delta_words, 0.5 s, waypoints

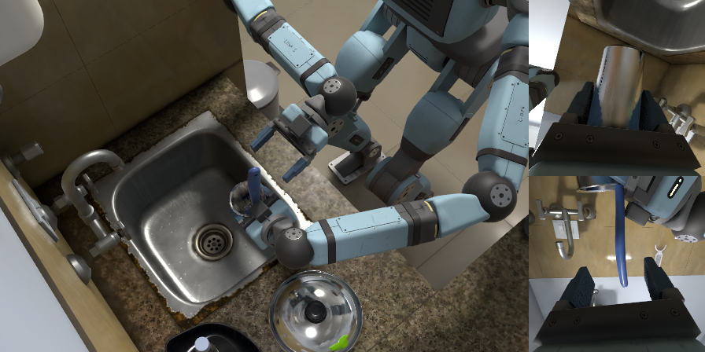R -31 940 568, -72 25 -65, 69 20 -69, 75. L -83 1086 552, -52 39 76, -76 21 -62, 64. Camera 2151, -4 87 49, 100 5 0

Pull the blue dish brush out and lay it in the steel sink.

R right 1 down 48 tipaway 0 L down 47 near 1 close 10
